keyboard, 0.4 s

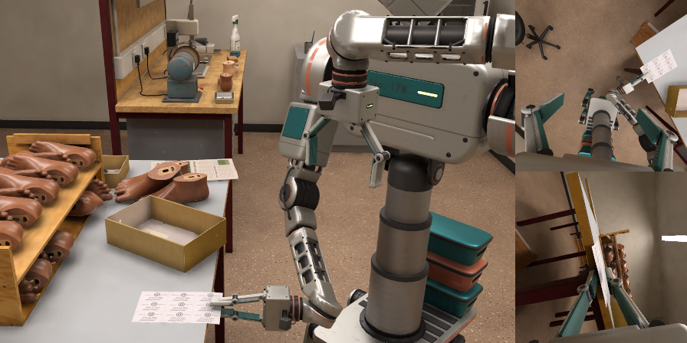R -89 835 1151, -100 0 1, 0 -100 0, 20. L 169 411 997, 0 100 0, -70 0 72, 144. Camera 835, 0 38 93, 100 -1 0

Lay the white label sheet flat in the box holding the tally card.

R> a7 r12 l1 x20
